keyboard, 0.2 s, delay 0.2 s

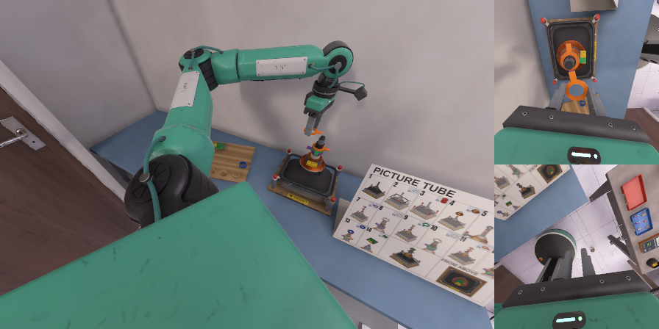R 493 304 -124, 1 100 0, 65 -1 -76, 18. L 223 334 481, 0 100 -1, -66 -1 -75, 41. Base. Head 59 47. Camera 643, 0 73 68, 100 0 0

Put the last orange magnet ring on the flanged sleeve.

L> d11 f9 s3 e2 x10
